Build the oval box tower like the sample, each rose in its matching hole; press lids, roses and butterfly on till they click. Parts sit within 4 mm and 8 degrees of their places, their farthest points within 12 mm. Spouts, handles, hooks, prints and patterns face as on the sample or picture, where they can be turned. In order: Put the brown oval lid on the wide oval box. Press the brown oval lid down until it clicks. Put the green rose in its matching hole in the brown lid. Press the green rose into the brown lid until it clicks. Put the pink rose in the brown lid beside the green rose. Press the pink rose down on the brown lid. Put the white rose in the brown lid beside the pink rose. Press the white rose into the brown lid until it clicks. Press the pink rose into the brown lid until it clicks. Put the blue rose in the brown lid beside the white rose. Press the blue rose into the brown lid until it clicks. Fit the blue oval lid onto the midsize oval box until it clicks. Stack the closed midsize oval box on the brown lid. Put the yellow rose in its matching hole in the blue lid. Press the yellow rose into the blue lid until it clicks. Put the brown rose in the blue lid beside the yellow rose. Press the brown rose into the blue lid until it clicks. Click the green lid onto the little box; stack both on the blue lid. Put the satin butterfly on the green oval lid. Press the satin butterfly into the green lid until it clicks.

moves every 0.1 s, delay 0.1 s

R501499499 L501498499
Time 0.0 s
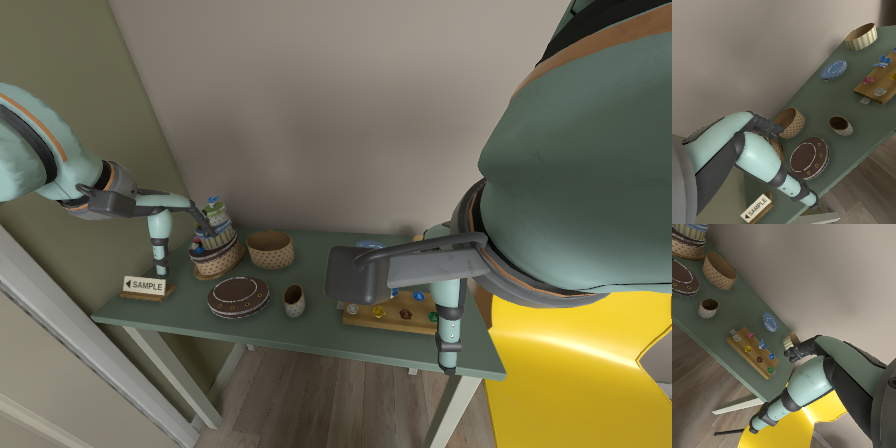C531 R523550287500600500519500598081t513490603i518589604m503590605e593506253 L443553321500600500481500402081t513510603i518411604m503410605e378539266 E511514

hold
Li501500500
Lm501500500
Li502500500m502500500
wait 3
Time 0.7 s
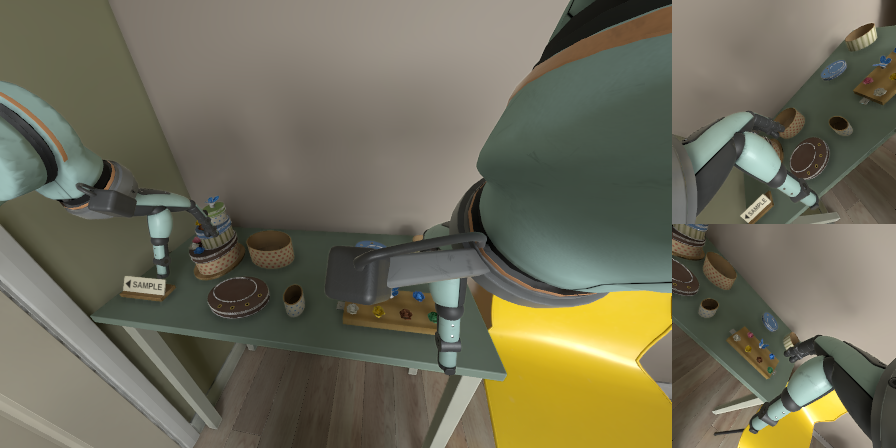C531 R523550287500600500519500598081t513490603i518589604m503590605e593506253 L443553321500600500481500402081t513510603i520411604m505410605e378539266 E511514

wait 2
R501495498 L500496498
R500489497501500500500e499489494 L500489497501500500500e500490498
R500482496e499479490 L500481496e500480495
R500476495e499474489 L501474495e501475496
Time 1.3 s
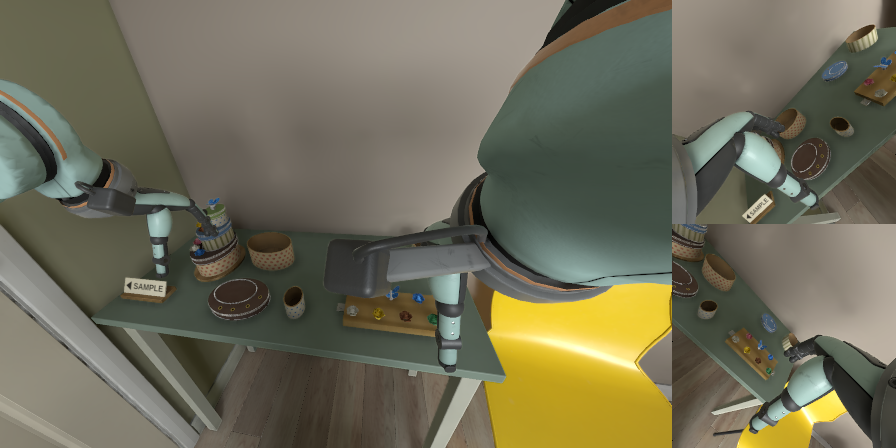C530 R523549288500600500519500598081t513490603i518589604m503590605e592506253 L443553322500600500481500402081t513510603i520411604m505410605e378540266 E511514

R501473496e499474489 L501472496e503476499
R501474499e499475490 L501474499e503478500
R501477501e499477492 L501477500e502479500
R501479500e499478493 L501479500e502478498
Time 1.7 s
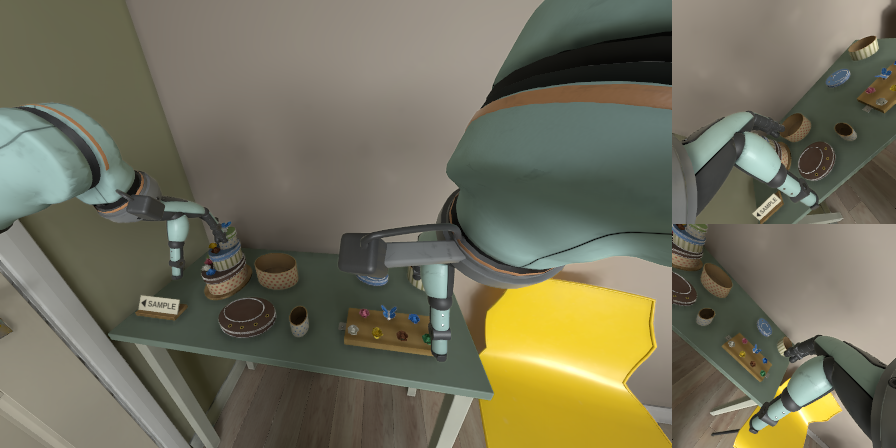C527 R524551296500600500519499598081t513490603i518589604m503590605e593507256 L445554330500600500481500402081t513510603i520411604m505410605e380541273 E511514

R501480499501500500500e499479493 L501479499501500500500e501479498
R501480499e499479493 L501479499e502480498
R501481499e498480494 L502481499e502480499
R501482499e499481495 L501482499500500500500e502481499
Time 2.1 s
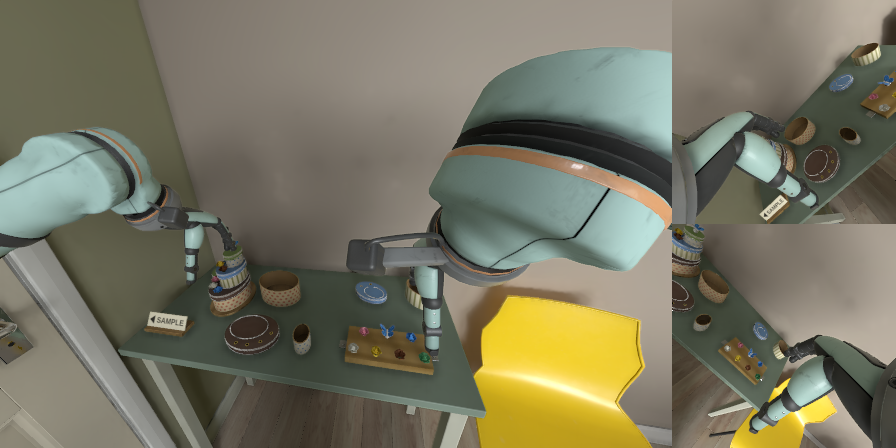C524 R526554302500600501519499598081t513490603i518589604m503590605e594509259 L446557336500600501481501402081t513510603i520411604m505410605e382543278 E511514

R501481500e499480495 L501481500e502481499
R501481500499500500500e498479495 L501480500e503479499
R502482500e498480496 L501482500500500500500e502479499
R502487500e499483497 L501488500e501482499
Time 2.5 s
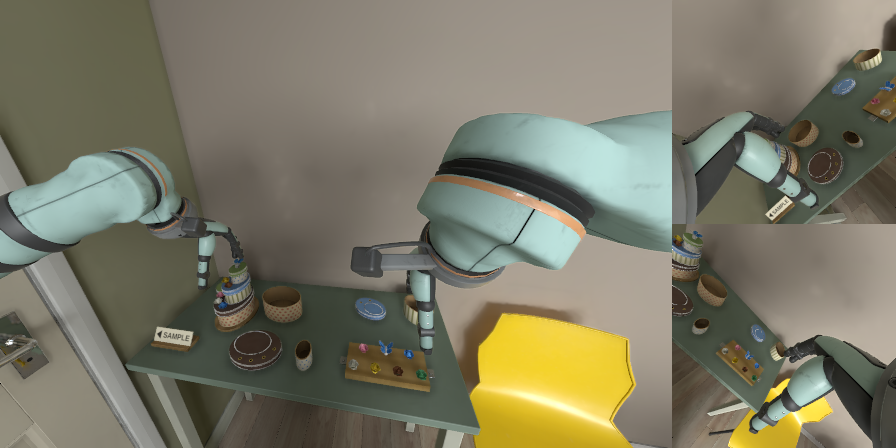C521 R527557309501600500520500598081t513490603i518589604m503590605e594510262 L448560343500600501481501402081t513510603i520411604m505410605e384545283 E511514

R501494500e499491499 L501494500499500500500e500489501
R501499500e500498501 Le501497501
Re500502501 L501499500
hold
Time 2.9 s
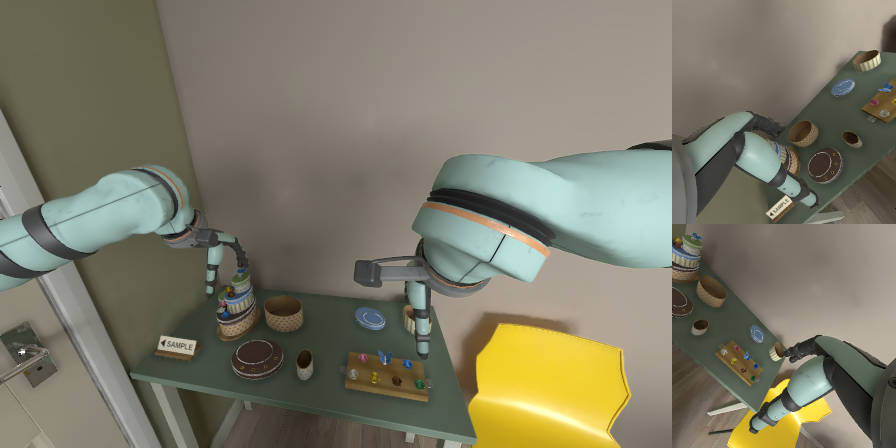C520 R528560312501600500520500598081t513490603i518589604m503590605e594511264 L448564346500600499481499402081t513510603i520411604m505410605e385545286 E511514

hold
hold
L504502498501501501500
L513517499500505502500
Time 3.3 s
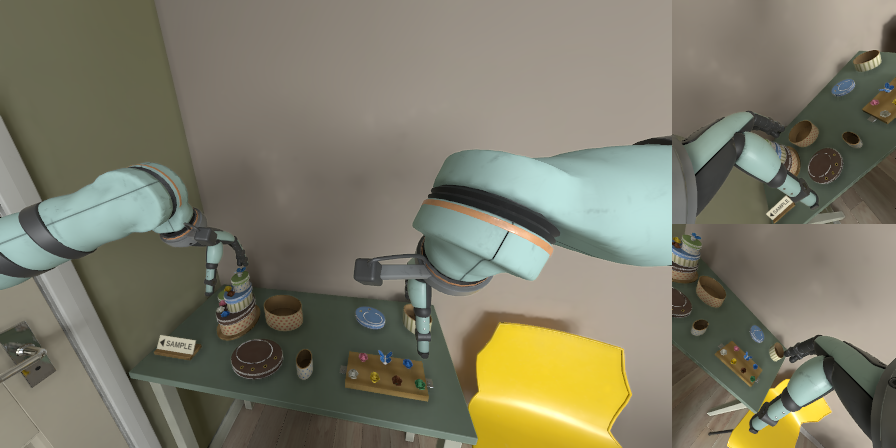C520 R528560312501600500520500598081t513490603i518589604m503590605e594510264 L448563346500600499481500402081t513510603i520411604m505410605e385545285 E511514

L525537499500511502500e507526518
L534552496500515501500e508540520
L535554491500515500500e508545517
L529543488501512498500e507540511
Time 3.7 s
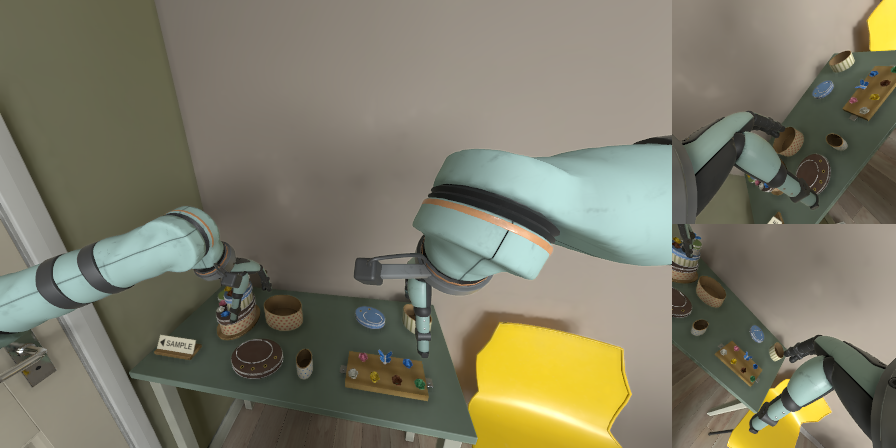C520 R528560312500600500520500598081t513490603i518589604m503590605e594510264 L460582345497600499464498407081t513510603i520411604m505410605e387555291 E511514

L517524489501507497500e504527504
R500498497 L507508493
L502499497500501500500
hold
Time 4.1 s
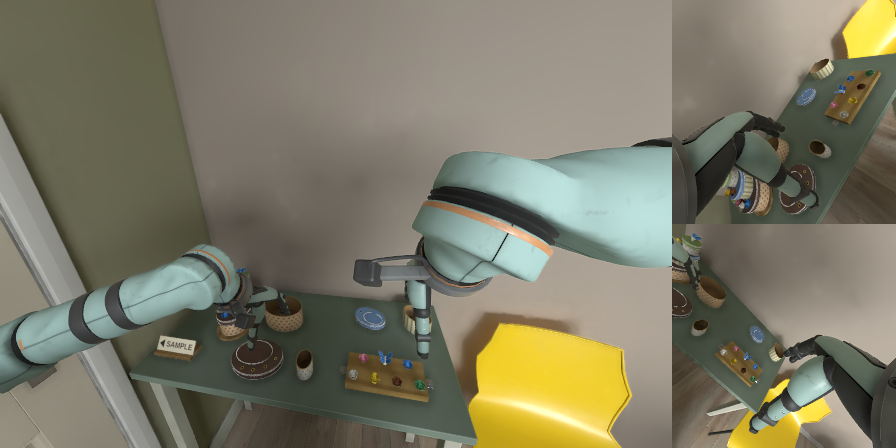C520 R528560312501600500520500598081t513490603i518589604m503590605e594510264 L466592342500600500456500410081t513510603i520411604m505410605e389567294 E511514

hold
hold
hold
L501497498
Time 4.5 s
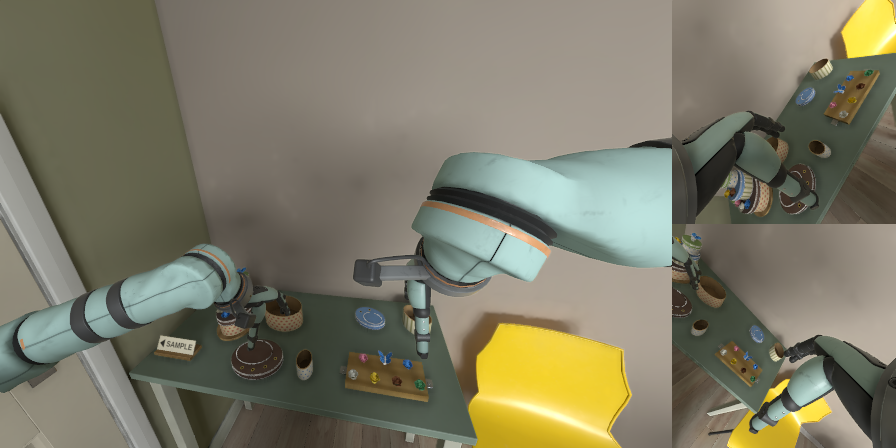C520 R528560312500600500520500598081t513490603i518589604m503590605e594511264 L466592342500600500455500411081t513510603i520411604m505410605e389567294 E511514

L501496498
hold
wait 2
R500499498500500501500
R498500497499500503500
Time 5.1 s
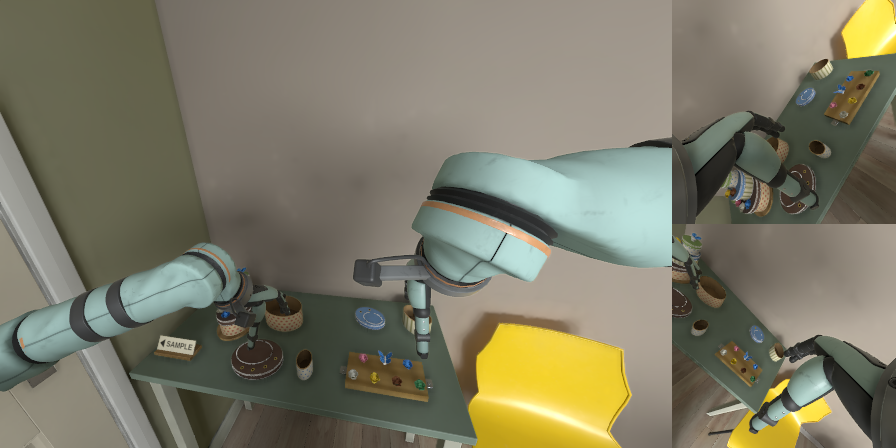C520 R528560312500600500520500598081t513490603i518589604m503590605e594511264 L466592342500600500455500411081t513510603i520411604m505410605e389567294 E511514

R495502495496501507500e502504501
R490504492494501511500e504505502 L501498498
R484506489491502516500e505509505
R479506486488504522500e508511505
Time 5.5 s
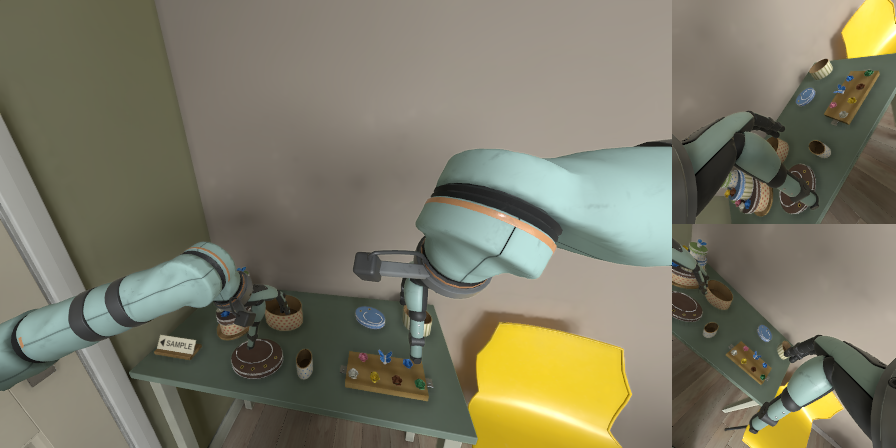C520 R525561310491599495520507598081t513490603i518589604m503590605e595512264 L466591342500600500455500411081t513510603i520411604m505410605e389566294 E511514

R475504483485505527500e511515505
R471499481481508532500e513517505
R468492479476511537500e514519505
R467482480471515541500e515521504
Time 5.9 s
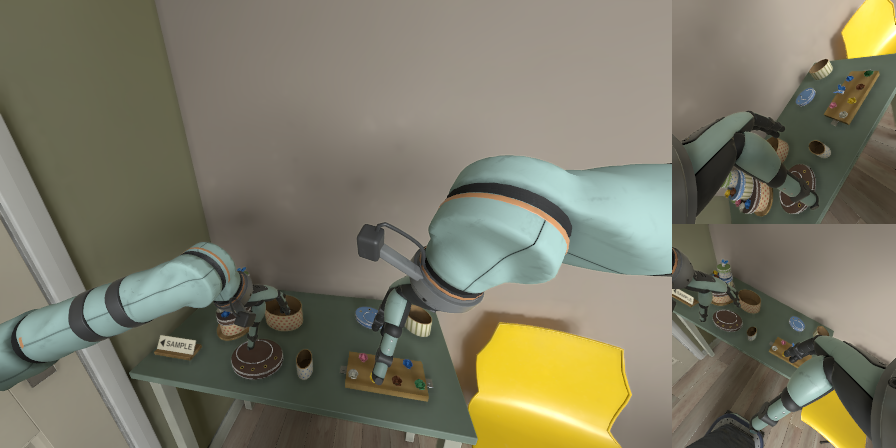C520 R512563303452585476520536591081t513490603i518589604m503590605e599517266 L466591342500600500455500411081t513510603i520411604m505410605e389566294 E511514

R469471483466518544500e516524504
R474460489460521546500e517526503
R484450500454524548500e518527501
R496444513449526549500e519530500
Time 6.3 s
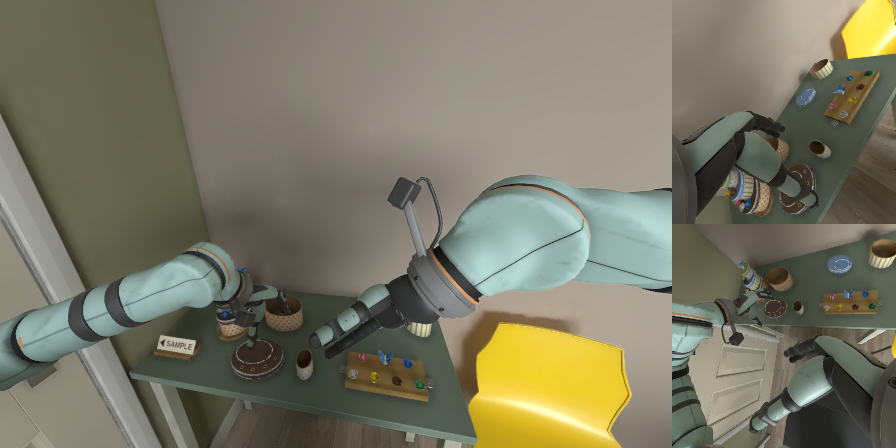C520 R497550296408522469501582557081t513490603i518589604m503590605e605526267 L466591342500600500455500411081t513510603i520411604m505410605e389566294 E511514

R510443527444528549500e518531499
R526450541440528549500e519531496
R542463552437527550500e517531494
R555480558435527551500
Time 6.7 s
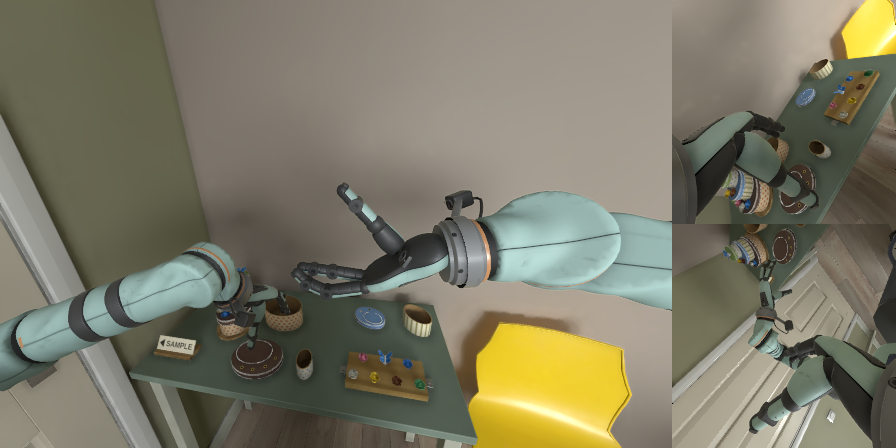C520 R500524309419447525444583493081t513490603i518589604m503590605e613537266 L466591342500600500455500411081t513510603i520411604m505410605e389566294 E511514

R565500559435527550500
R570521554437527549500
R571539545439528547500
R569553532441528545500
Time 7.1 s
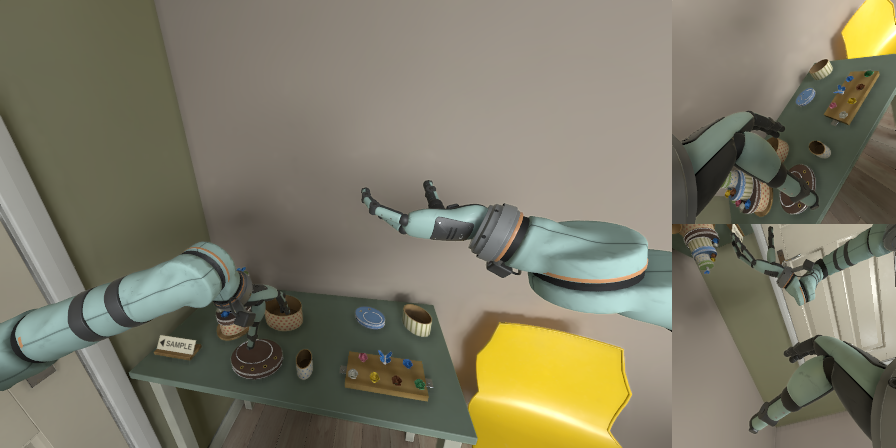C520 R529524336482471594402501482081t513490603i518589604m503590605e620550261 L466591342500600500455500411081t513510603i520411604m505410605e389566294 E511514

R564562516446528542500e512522485
R556566502450529538500e510522487
R548565490453528533500e508516487
R540561480458527528500e508513486
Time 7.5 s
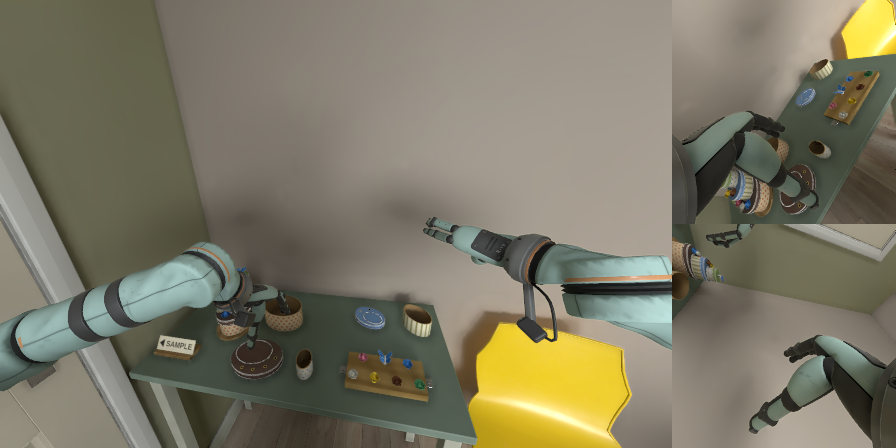C520 R558553345515552584425450544081t513490603i518589604m503590605e626558255 L466591342500600500455500411081t513510603i520411604m505410605e389566294 E511514

R533554473462526523500e507512487
R527547470466523519500e505510489
R521538470471520515500e504509491
R517530471476517510500e502507494
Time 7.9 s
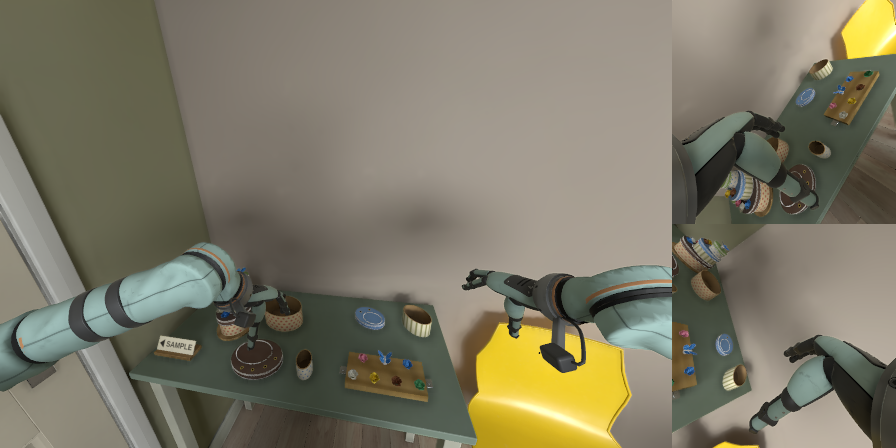C520 R572579333510593536468469589081t513490603i518589604m503590605e629564248 L466591342500600500455500411081t513510603i520411604m505410605e389567294 E511514

R513522475480513507500e503505493
R509515479485510506500e501502495
R506509485489507503500e501502498
R503504491494504501500e499502502
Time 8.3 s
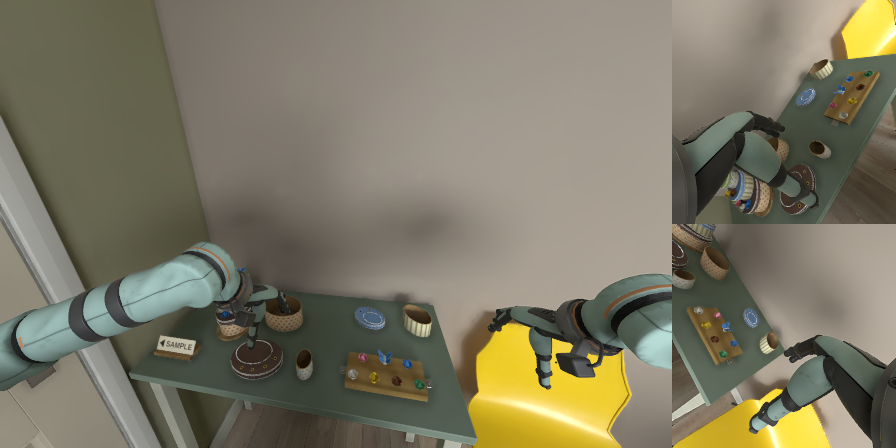C520 R578590322501600506490494599081t513490603i518589604m503590605e630566244 L466591342500600500455500411081t513510603i520411604m505410605e389566294 E511514

hold
R500499499
hold
hold
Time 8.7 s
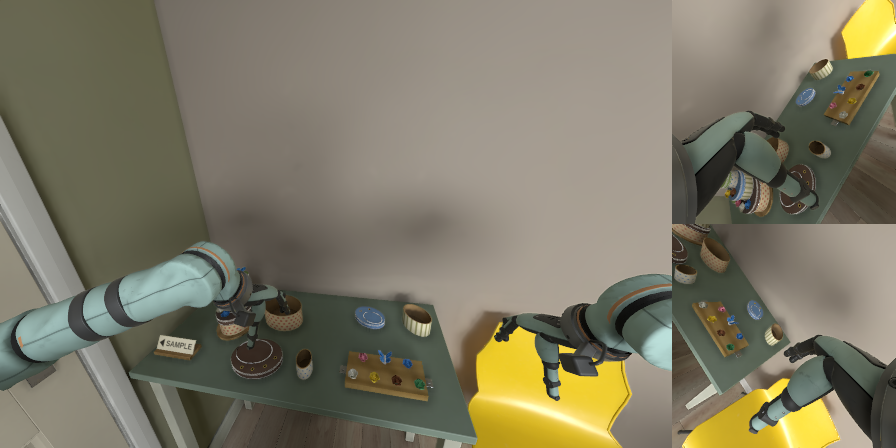C520 R579592319500600500494500600081t513490603i518589604m503590605e631566244 L466591342500600500455500411081t513510603i520411604m505410605e389566294 E511514

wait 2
R500498498
R500497498
hold
R499498498
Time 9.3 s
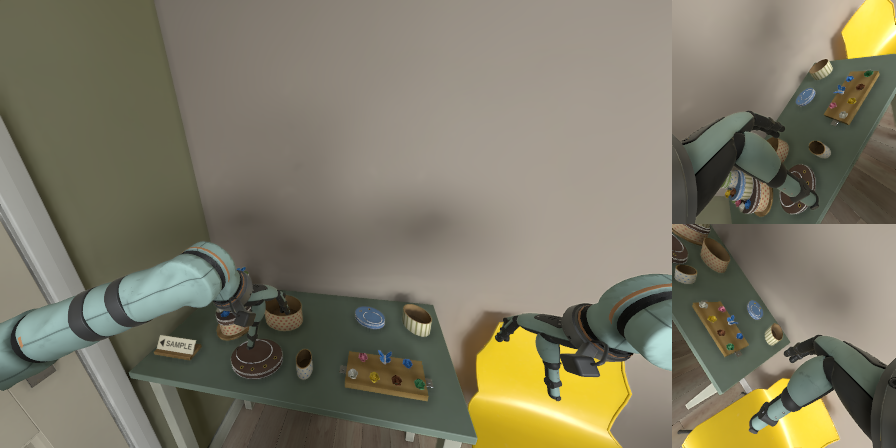C520 R579591319500600500494500600081t513490603i518589604m503590605e631566244 L466591342500600500455500411081t513510603i520411604m505410605e389566294 E511514

hold
hold
B502500503
B509500513
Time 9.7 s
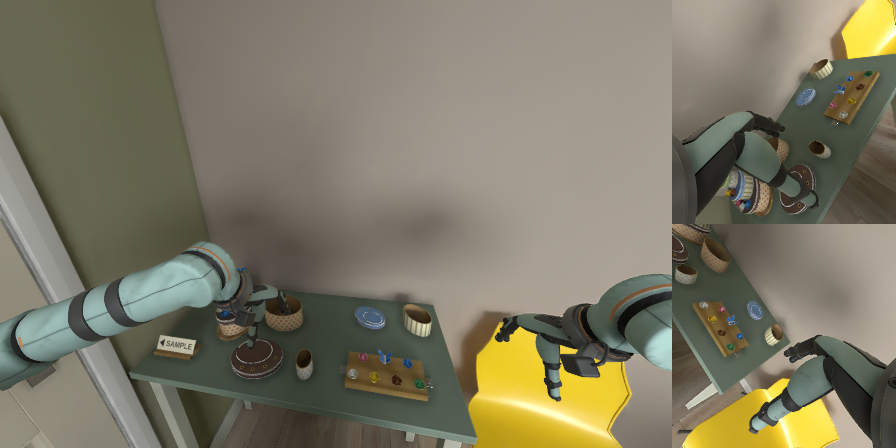C520 R579591319500600500494500600081t513490603i518589604m503590605e631566244 L466591342500600500455500411081t513510603i520411604m505410605e389566294 E511514

B519500528
B529500541
B537500552
B543500562
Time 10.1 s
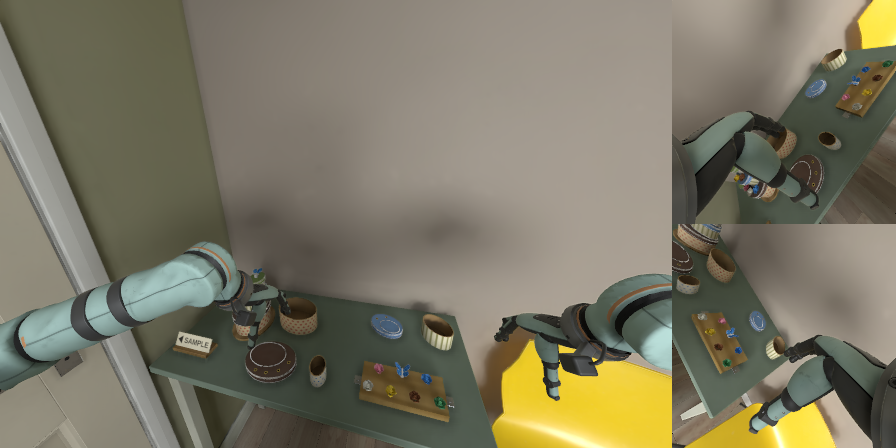C520 R579591320500600501494499600081t513490603i518589604m503590605e631566241 L466591343500600500455500411081t513510603i520411604m505410605e390567296 E511514

B547501569
B549501571
R497497497500500500500 B550501571
B548501569
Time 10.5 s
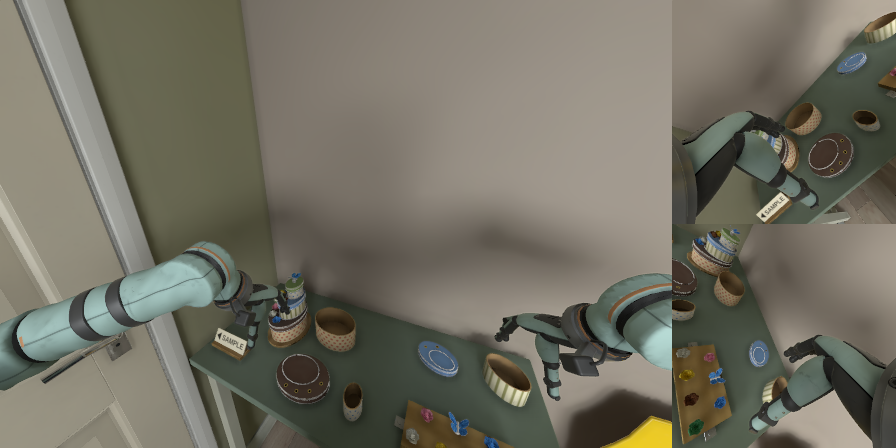C520 R578591319500600500494500600081t513490603i518589604m503590605e630566237 L466591342500600500455500411081t513510603i520411604m505410605e390566294 E511514

B543501563
B537500554
B529500542
B520500529
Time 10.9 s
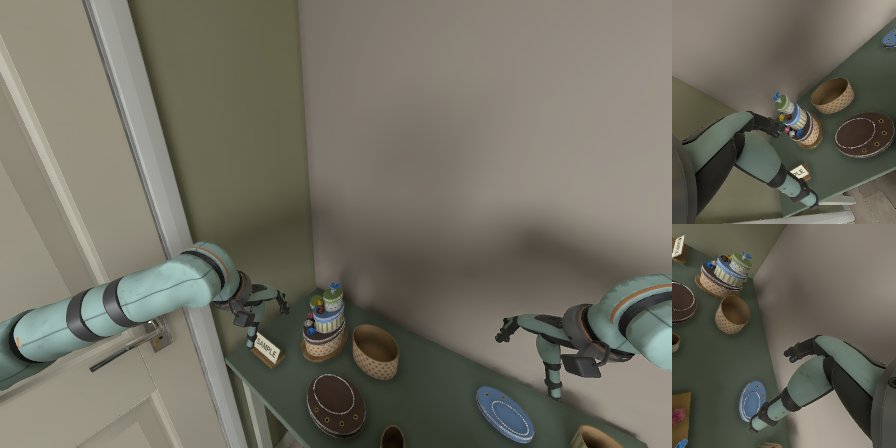C521 R578591318500600500494500600081t513490603i518589604m503590605e630565238 L466591341500600500455500411081t513510603i520411604m505410605e389566293 E511514

B510500515
R500497496
hold
hold
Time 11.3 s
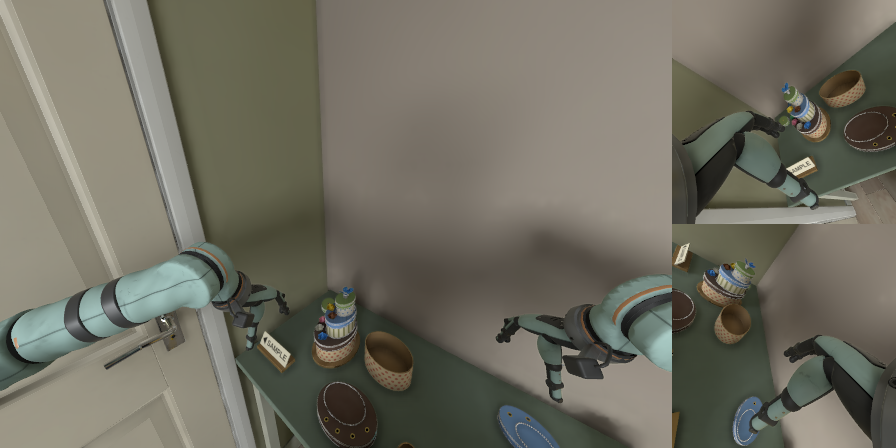C520 R578591318500600500494500600081t513490603i518589604m503590605e631565243 L466591341500600500455500411081t513510603i520411604m505410605e388566293 E511514

hold
hold
hold
hold
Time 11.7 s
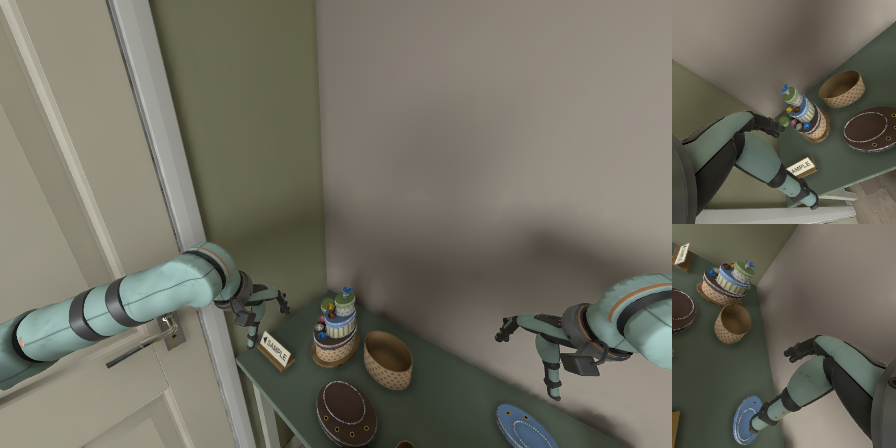C520 R579591319500600500494500600081t513490603i518589604m503590605e631566244 L466591342500600500455500411081t513510603i520411604m505410605e389566294 E511514

hold
hold
R499499499 L500499499i500501501
R495502502t500506501i500494501m500494500 L503504499t500494501i500509501m500506500
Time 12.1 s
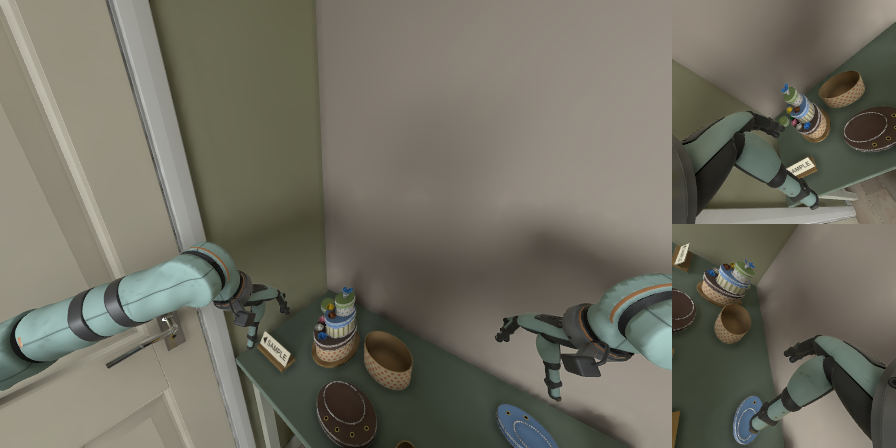C520 R578591319500600500494500600081t513490603i518589604m503590605e631566244 L466591342500600500455500411081t513510603i520411604m505410605e389566294 E511514

R489505505t500511501i500489501m500488500 L506510497500499500500t500489501i500513501m500512500
R484511508500497502500t500508501i500488501m500488500 L506512497500494498500t500492501i500511500m500512500
R479516509499493503500t500505500i500496500m500495500 L506513497500489496500t500495500i500503499m500505500
R474522511499492504500t500505500i500497500m500496500 L507518496501485496500t500495500i500501500m500504500
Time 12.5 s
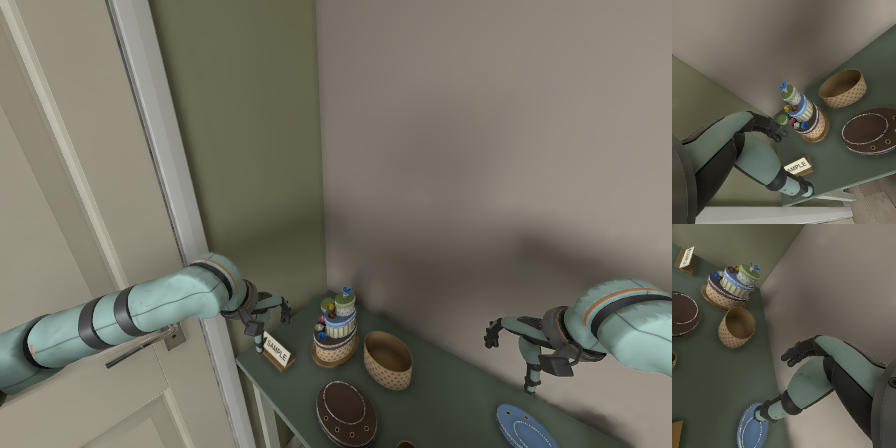C520 R573595322498600499490500600067t513499605i518578606m503578605e629569248 L468596341502600500461501408066t513501605i520424605m505422605e390568295 E511514

R469528514499491504500t500511501i500494501m500497500 L509523495501483496500t500490501i500504501m500504500
R467530516499491504500t500502500i500499500m500498500 L511528495500482495500t500498500i500501500m500502500
R466531517499491504500t500509500i500495500m500497500 L513532495500481495500t500493500i500504500m500503500
R465532516499491505500t501519498i500488499m500493499 L513533494501481495500t500502500i500499500m500499500
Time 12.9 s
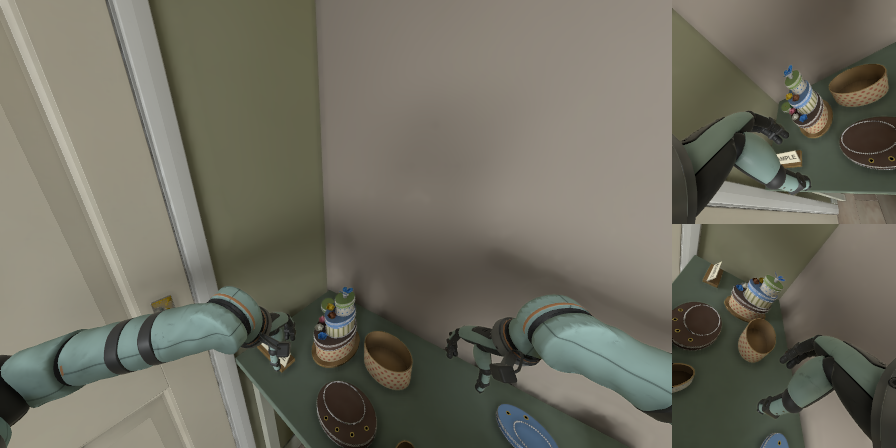C520 R559608329493600496477502597057t513505605i518574606m503576605e623580257 L473608340508600502487503401057t513495605i520426606m505425605e393574298 E511514

R466531516499492505500t500501500i500501500m500499500 L513532493501482495500t500502500
R466531516499492504500t500492499m500502500 L513532493500482495500i500498500m500499500
R466531516500491504500t499487500i500508500 L514533494500482495500
R466531516500491504500e469527514 L513533494501482495500
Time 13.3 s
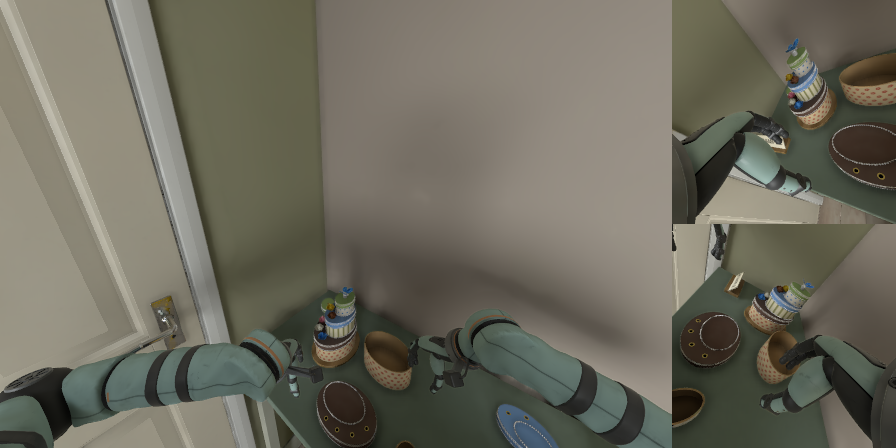C520 R544622336487599492464502593053t513508605i518574606m503574605e612591266 L479623337514599505515503401059t513496605i520425606m505424605e401585301 E511514

R466531516499491504500t500497500 L513532494501482495500
R467530515499491505500 L512529495500482495500
R469529515500491505500 L510525495500482495500
R473525513500492504500 L508520495501484496500e520530492
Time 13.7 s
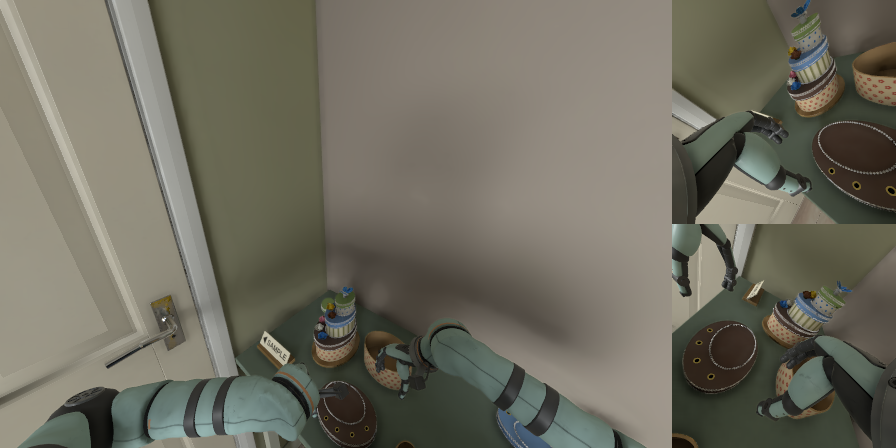C520 R529636343482598488451501587059t513503604i518575606m503575605e598601272 L485637335520598510541501409060t513497605i520425606m505424605e411597302 E511514

R478520510500494503500 L507517496501488497500e518532487
R484516507500497502500 L506516496500493498500e514528486
R489513505 L506516497e510521487
R495507502 L504510498e505512493
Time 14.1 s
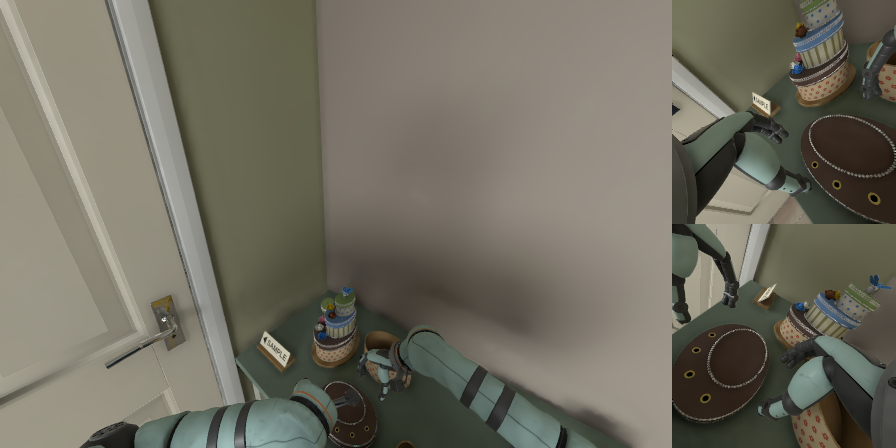C520 R520646348479597486444500583059t513503604i518575606m503575605e587605276 L488645334521597514555500416060t513497605i520425606m505424605e418610297 E511514

R499501500
hold
hold
hold
hold
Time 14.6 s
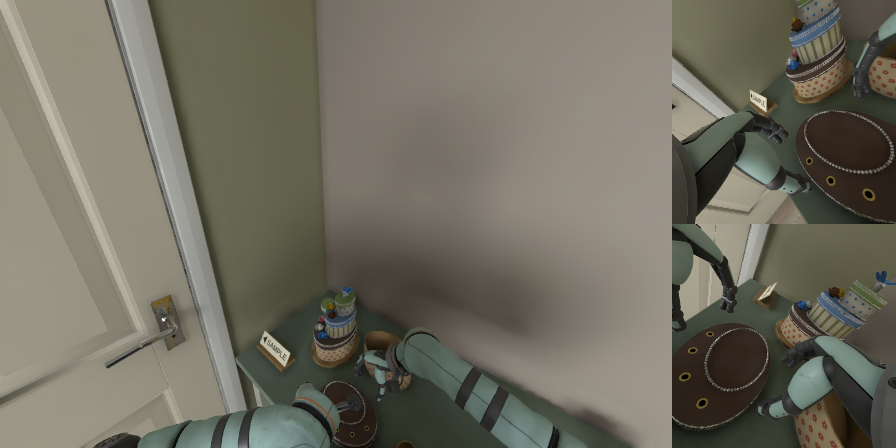C520 R519647349479597486445500583059t513503604i518575606m503575605e585606276 L488647334521597514555500416060t513497605i520425606m505424605e419613295 E511514

hold
R499501498 L499502497
R498505497500500501500 L499505495500499500500e501508493
R499507497 L499507495e502511490
R500508498 L499508497e502509492
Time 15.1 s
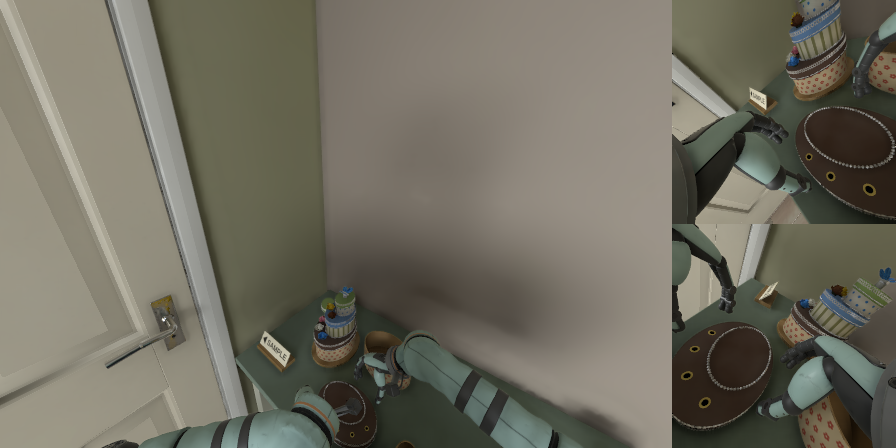C520 R519649348478597486445500583059t513503604i518575606m503575605e585607276 L488649333521597514555500417060t513497605i520425606m505424605e419614293 E511514

R500509499 L500509498e501507494
R500509499 L500509499e502506494
R500507499 L500508499e502506494
R499506498 L500506500e502506495
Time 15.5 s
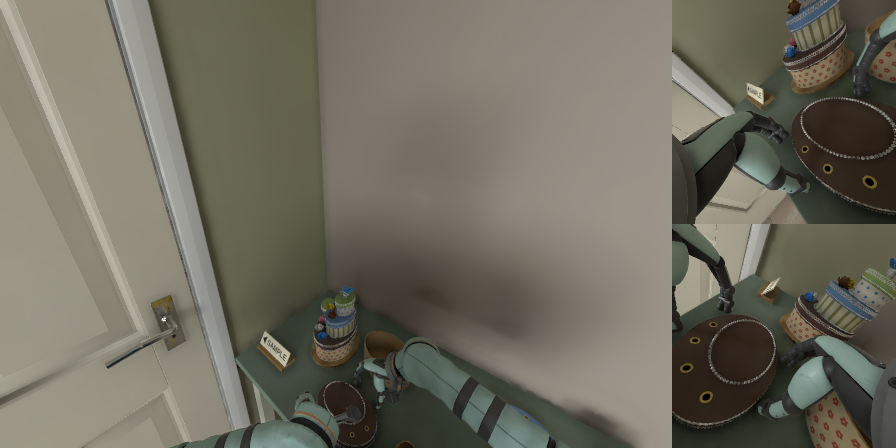C520 R519654348478597486445500583059t513503604i518575606m503575605e584609275 L488654333521597514555500417060t513497605i520425606m505424605e419618290 E511514

R497503497 L502503501e505506496
R496499496 L505500501e508505497
R496498496 L505498502e508504498
R496498496 L504498502e507505497
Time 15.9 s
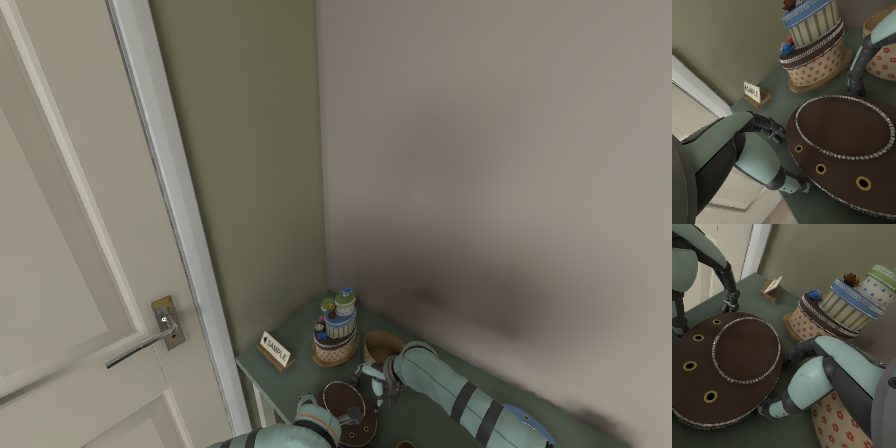C520 R518655347478597486445500583059t513503604i518575606m503575605e583610274 L489655334521597514555500417060t513497605i520425606m505424605e421621288 E511514

R496498496 L503498501m500501500e506505497
L503498500t501494500i500503500m500504500e506504497
Lt502488500i501507500m500507499e504502499
R498498498i502501499 Lt503485500i501508500m500507499
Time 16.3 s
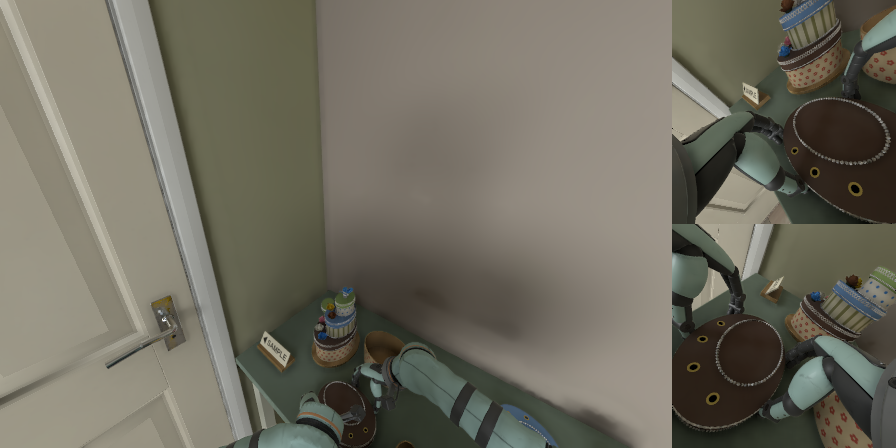C520 R517655347478597486445500583060t511503604i516575606m503575605e583610274 L490655334521597514555500417058t510496605i518424605m505426605e423623286 E511514

Rt503501500 Lt503491500i501506500m500503499
Lt503493500i501507500m500501500
R498497498i503501500 L501497500t503497500i501506500m500499501
R498488498t504501500 L502488500t503499500i501505500m500498501e506504497
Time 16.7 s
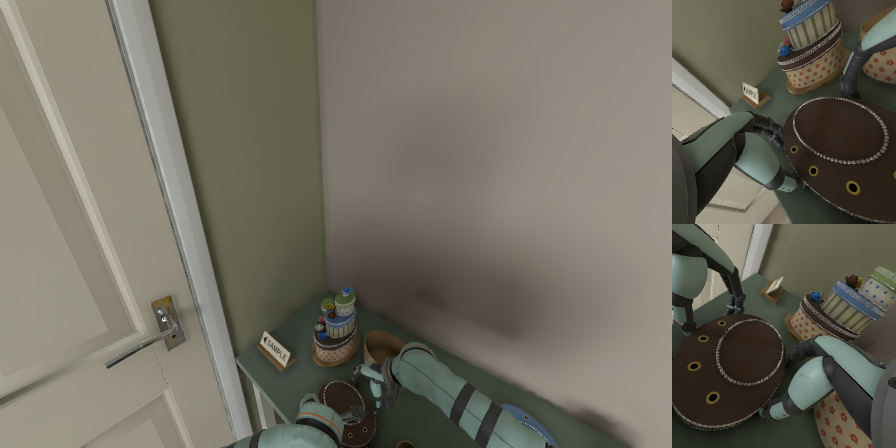C520 R517655347478597486445500584060t511503604i516576605m503575605e583610274 L490655334521597514555500417053t510493605i519424605m505431604e423623286 E511514

R498477498t504501501i503500501 L502476501t503499500e512509493
R500467500i503500501 L504467501t503499500i501504500m500498500
R502462502 L506462503t504499500e525507498
R506460505i503500500 L510461507t504499500i502503501e534507499
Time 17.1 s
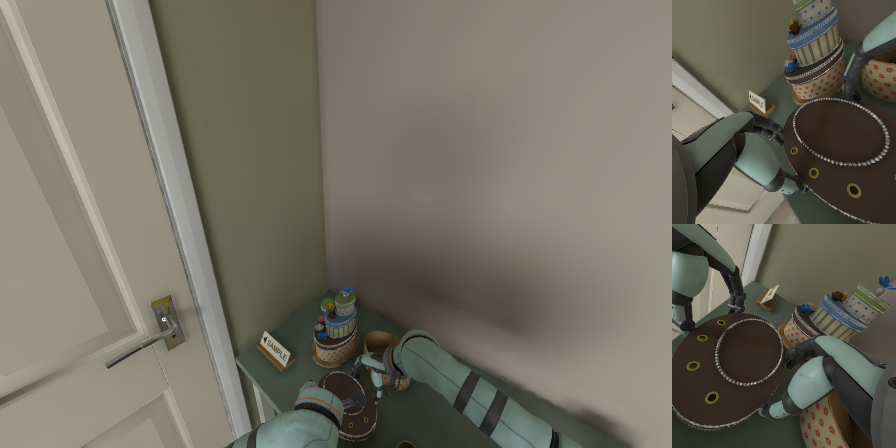C520 R517645347478597486445499584060t512502605i517575605m503575605e585607276 L491645335521597514555500417056t509495604i518424605m505429605e428626283 E511514

R510462509t504501500 L514463511t504499500m500499500e540504501
R514467513500501500500t502503500i501498500m500499500 L518467516501502500500e537496509
R519471516500503500500t501509500i500494500m500497500 L521472521501504500500e526486520
R522478519500504500500t501514500i500491500m500496500 L525479525501505500500t504499501e516477529
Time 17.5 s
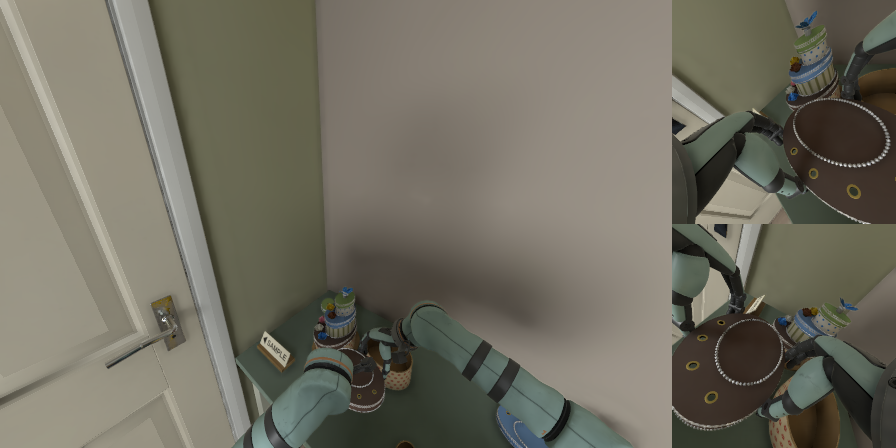C520 R523630353478597487447500585060t512503605i517575605m503575605e588598280 L496630341522597514554500416057t509496604i518424605m505428605e443628283 E511514

R525485522500504500500t501510500i501494500m500497500 L527485527500506500500e510472531
R526490523500505501500t502507500i502496500m500499500 L528489529500506499500e508470531
R526493524500505500500t502504500i502498500m500501500 L529493529501505499500t503499500e509469528
R527497523500505500500t503503500m500502500 L529497529501506499500e509470525
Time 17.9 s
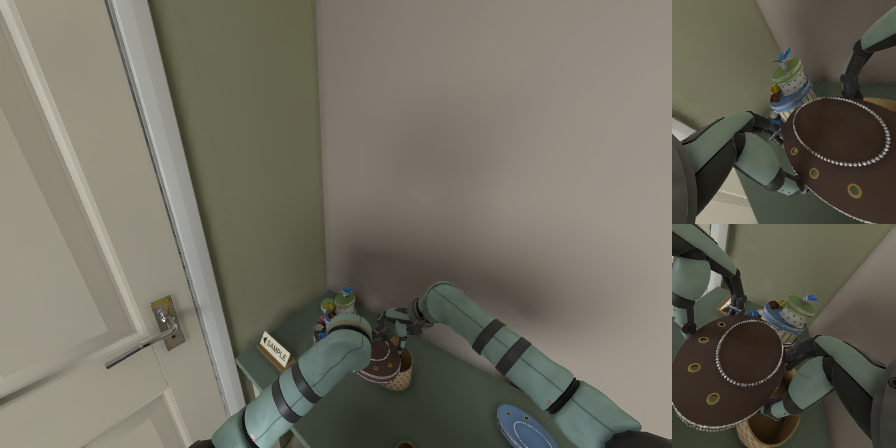C520 R535625363477597488453500588056t510505604i516574605m504572605e589592282 L508625353522597511548500412057t510496605i518425605m505428605e449618295 E511514

R526501522501506500500t503502500i502499500 L528501529501507498500e510471521
R522511521m500502500 L525511525e512478515
R517518518t503502500 L520518520501502499500
R510522510 L513520512
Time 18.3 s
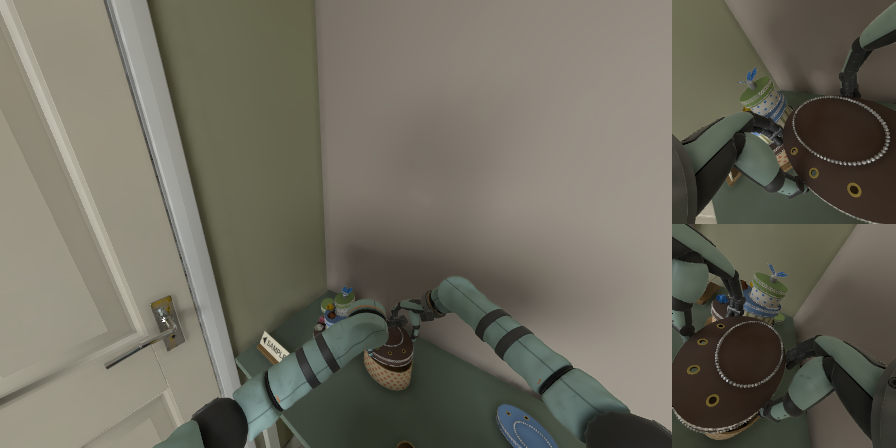C520 R547628373476597489459500591058t510503604i516575605m503574605e585589285 L519629365523597510542500409057t510496604i518424605m505428605e454607303 E511514

R503518503t503502500i502500500 L506517504
R499510499t502501501i502500501 L503509499
hold
Rm500501500 L501498499500501499500
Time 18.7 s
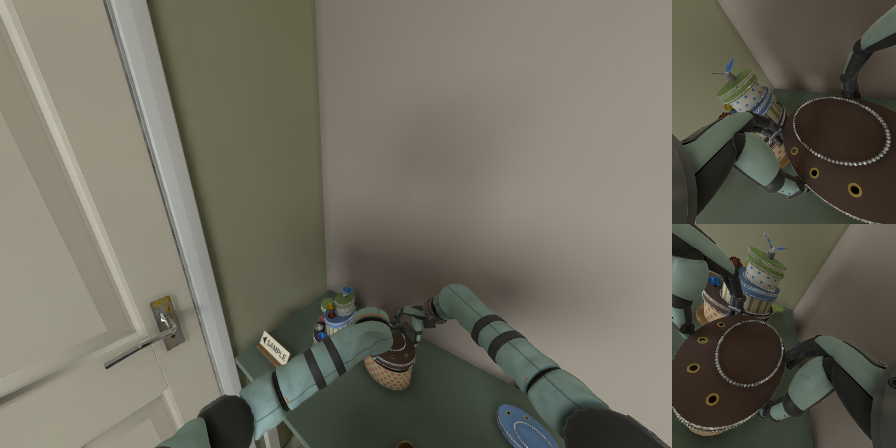C520 R549635375477597490459500591060t510503604i516575605m503575605e580589286 L521636367523597511542500409057t510496604i519425605m505428605e456606303 E511514

R497498498500500500500 L501498499
R497498498t502505500i502498500m500499500
Rt503510500i502495500m500498500
Rt503515500i501492500m500496500
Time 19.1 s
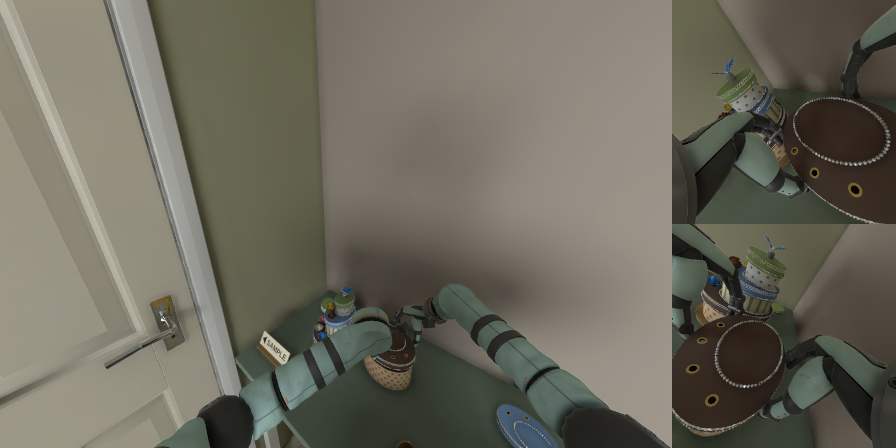C520 R549635375477597490459500591059t510503605i516574606m503575605e580589287 L521636367523597510541500409057t510496604i519425605m505428605e456606303 E511514

Rt503512500i501494500
Rt503507500i501496500m500499500
Rt503504500i502497500m500501500
R497499497t503502500i502499500m500502500 L502499499
R497503498499500501500t503502500m500503500 L502502499499501500500
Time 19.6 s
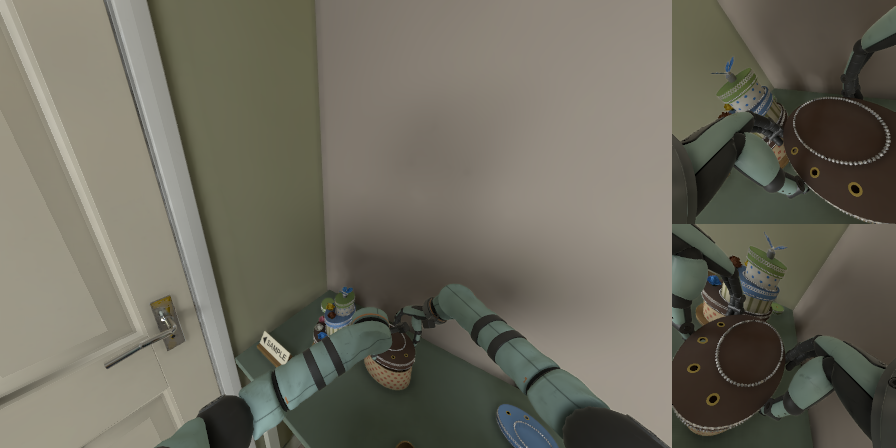C520 R549635375477597490459500591055t510505604i516574605m504572605e580589287 L521636368523597511541500409057t510496604i519425605m505428605e456606303 E511514

R497507498t503501500i502499500 L502505498499501501500
R497508497 L501507498
R498508497i502500500 L501508498
R497504497t503502500
